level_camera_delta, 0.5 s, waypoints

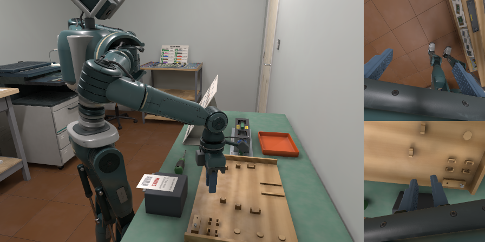R 83 441 630, 0 100 0, 13 0 -99, 23. L -296 261 1513, 0 100 0, 62 0 -78, 110. Base. Camera 532, 0 35 94, 100 1 0

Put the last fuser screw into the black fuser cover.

R457528422500448501499 L500500501500500500500 B500500500
